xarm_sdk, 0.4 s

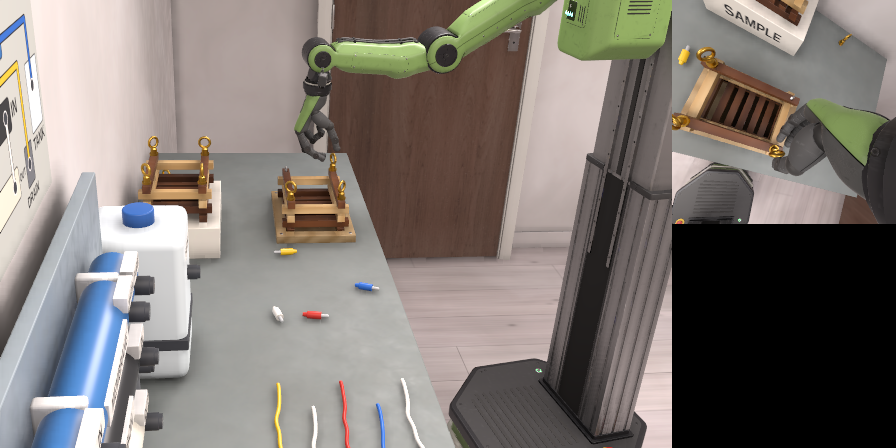R 613 -175 137, -55 21 -81, 74 -33 -59, 25, tips 15 27 125, 24 67 126, 7 67 126, -10 40 66. Base. Camera 1124 1484 784, -28 -86 -43, -96 29 5
arm.set_servo_cartesian([612.9, -175.0, 137.0, -143.9, 1.4, 67.3])
arm.set_gripper_position(219)
arm.move_thumb(14.9, 26.9, 124.8)
arm.move_index(23.6, 66.6, 125.8)
arm.move_middle(6.6, 66.7, 125.7)
arm.move_ring(-10.0, 40.1, 65.5)
base.move(0.0, 0.0, 0.0)

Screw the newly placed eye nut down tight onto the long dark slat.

arm.set_servo_cartesian([609.0, -166.0, 136.3, -144.5, 0.4, 120.1])
arm.set_gripper_position(220)
arm.move_thumb(15.0, 26.9, 124.8)
arm.move_ring(-10.0, 40.1, 65.6)
